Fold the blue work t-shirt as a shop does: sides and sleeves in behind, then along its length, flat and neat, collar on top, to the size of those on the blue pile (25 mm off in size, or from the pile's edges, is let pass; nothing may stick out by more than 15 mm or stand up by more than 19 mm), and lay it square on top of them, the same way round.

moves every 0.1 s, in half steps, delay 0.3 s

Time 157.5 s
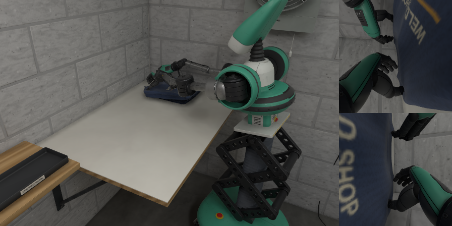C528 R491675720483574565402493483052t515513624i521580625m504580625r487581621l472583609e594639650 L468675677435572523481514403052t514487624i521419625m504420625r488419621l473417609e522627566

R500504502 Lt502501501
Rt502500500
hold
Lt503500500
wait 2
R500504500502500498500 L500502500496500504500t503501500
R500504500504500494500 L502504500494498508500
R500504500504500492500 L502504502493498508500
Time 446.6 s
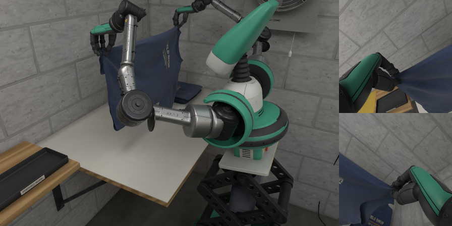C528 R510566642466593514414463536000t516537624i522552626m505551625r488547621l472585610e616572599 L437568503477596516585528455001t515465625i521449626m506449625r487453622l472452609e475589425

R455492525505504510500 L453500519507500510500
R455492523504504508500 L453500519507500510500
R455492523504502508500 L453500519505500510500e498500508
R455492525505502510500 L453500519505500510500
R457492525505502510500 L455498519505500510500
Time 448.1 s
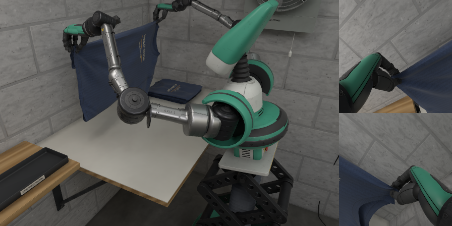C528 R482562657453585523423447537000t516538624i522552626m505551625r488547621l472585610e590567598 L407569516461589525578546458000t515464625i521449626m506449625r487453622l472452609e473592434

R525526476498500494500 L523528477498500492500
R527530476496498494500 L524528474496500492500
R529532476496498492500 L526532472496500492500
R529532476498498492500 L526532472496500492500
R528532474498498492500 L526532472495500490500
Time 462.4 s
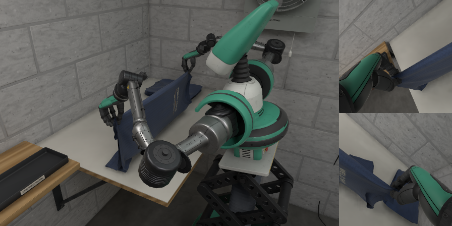C528 R526625617492600503409491540000t515538624i522552626m505551625r488547621l472585610e637589596 L449628475504600502589498454000t515464625i521449626m506449625r487453622l472452609e495608386

R469530516 L477528511502500504500
R469530518 L475528514e494502504
R469530516 L475530514500500502500
R471530516502500502500 L475528512500500504500
R471530516 L477530511502500504500
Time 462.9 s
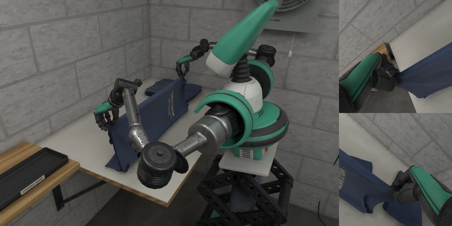C528 R518634621491600504409491539000t515538624i522552626m505551625r488547621l472585610e629598602 L443636479501600503589501454000t515464625i521449626m506449625r487453622l472452609e493611388

R469528514 L477530511502500504500
R469528514502498502500 L477530513
R469528516 L475530514502500504500
R471530516 L477530511
R471530514 L477530511502500504500
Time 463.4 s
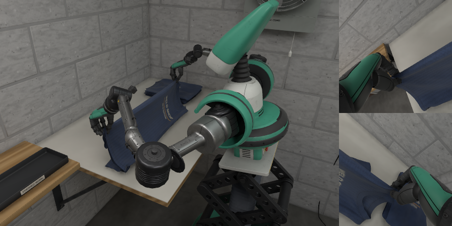C528 R509642625491599504409490539000t515538624i522552626m505551625r488547621l472585610e621611607 L436644482499600504588503453000t515464625i521449626m506449625r487453622l472452609e490613391

R471528514500500502500 L477530513
R471528516 L477530513500500504500
R471530516502500502500 L477530513500500504500
R471530514502500502500 L475528514502500504500
R471528514 L475530514
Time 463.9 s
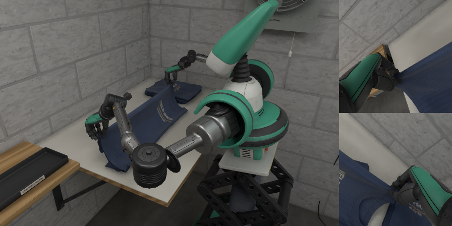C528 R501650629489599504408489539000t515538624i522552626m505551625r488547621l472585610e612622608 L429652486496600506588506453000t515464625i521449626m506449625r487453622l472452609e488616394

R471530514502498502500 L475530514502500504500
R471528516 L477528513
R471528516500500504500e476514497 L477528511502500504500
R473530514 L477528513
R473530514502500502500 L477530513500500504500
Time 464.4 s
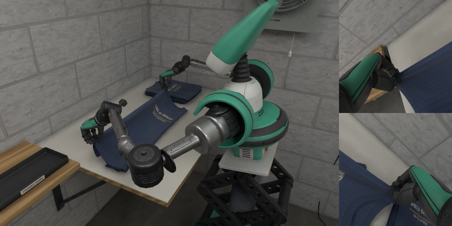C528 R493659633488599505408487538000t515538624i522552626m505551625r488547621l472585610e604630607 L422660490493599507588509453000t515464625i521449626m506449625r487453622l472452609e485620398

R471528514502500502500 L475530514502500504500
R471528514 L475528514
R471530514502500502500 L475528514502500504500
R471528516 L477528515
R473528516500498502500 L477528513500498504500
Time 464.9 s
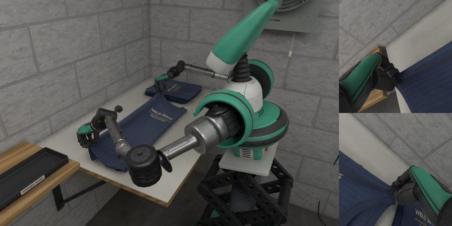C528 R485667637487599505408486538000t515538624i522552626m505551625r488547621l472585610e596634606 L415668494491599509588512454000t515464625i521449626m506449625r487453622l472452609e483624403

R473530514500498502500 L477528515502500504500
R471530514502500504500 L477530513502500504500
R473528514 L477528513e491508523
R477524511 L479524513
R481520511 L481518509502500504500
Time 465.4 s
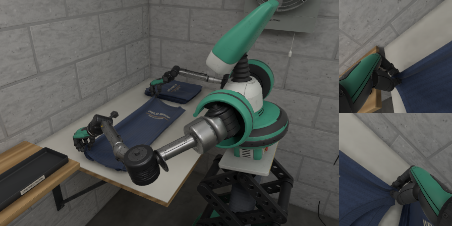C528 R477676641486599505408485537000t515538624i522552626m505551625r488547621l472585610e588639604 L409676498488599510587515454000t515464625i521449626m506449625r487453622l472452609e481628409

R486514507 L488514507
R492508502 L494508502
R496502502502500502500 L498504502
hold
hold
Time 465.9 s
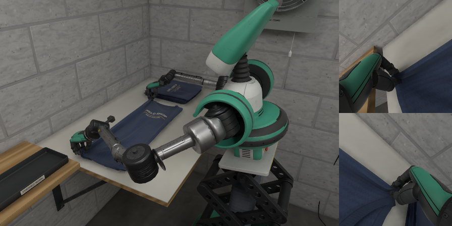C528 R472682644485599506409484537000t515538624i522552626m505551625r488547621l472585610e580641602 L404681501486598511587517454000t515464625i521449626m506449625r487453622l472452609e479630414

L500498500
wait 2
R504496498 L502494498
R510490495 L506490496
R516482493 L513482491500500498500
R521476489498500498500 L519476489
R529468486 L523468485498500498500
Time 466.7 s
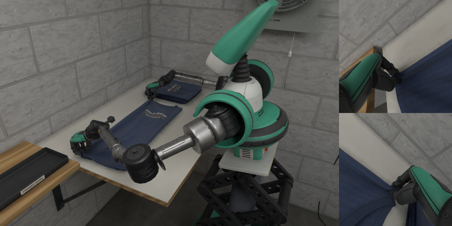C528 R472682644484598507409483537000t515538624i522552626m505551625r488547621l472585610e580641602 L404681501486598511587517454000t515464625i521449626m506449625r487453622l472452609e479630414

R533462484 L527464482498500496500
R537460484500500498500 L529462482498500496500
R537458482 L531460482498500496500
R537458482498500496500 L531460482498500496500
R537458484 L531460480498500496500
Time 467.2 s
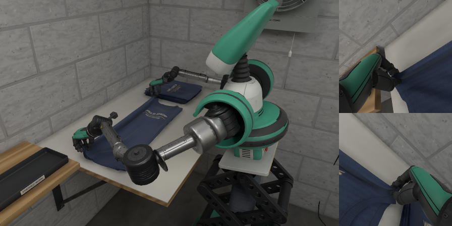C528 R478675641485599506409483537000t515538624i522552626m505551625r488547621l472585610e588639604 L409675498488599510587516454000t515464625i521449626m506449625r487453622l472452609e481627409

R537458484498502498500 L529458480498500496500
R537458484498502498500 L529458482498500494500
R537458482498500496500 L529460482
R537458484 L527460482498500496500
R537458484e534464506 L527460482498500496500
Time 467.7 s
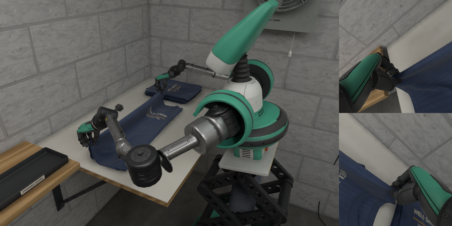C528 R488663636486599506409485538000t515538624i522552626m505551625r488547621l472585610e598634607 L417664493491599509588512454000t515464625i521449626m506449625r487453622l472452609e483623402

R535458484500502498500 L529460482498502496500
R535458484 L529458482498500496500
R535458484498500496500 L527460484498500496500
R535458486 L525460484498500496500
R535458486 L525460482498500496500
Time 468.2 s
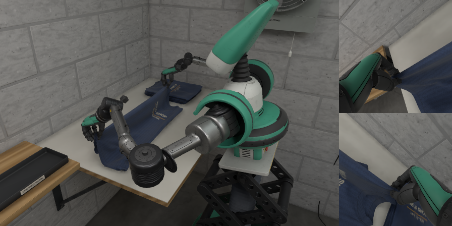C528 R497652631488599506409487538000t515538624i522552626m505551625r488547621l472585610e608625608 L425653488494600507588509454000t515464625i521449626m506449625r487453622l472452609e486618397

R535460484 L525460482498500496500
R535458484498502498500 L527460482498500496500
R533458486 L527460484498500496500
R533458488 L525460484498500496500
R533458486500500498500 L523460485
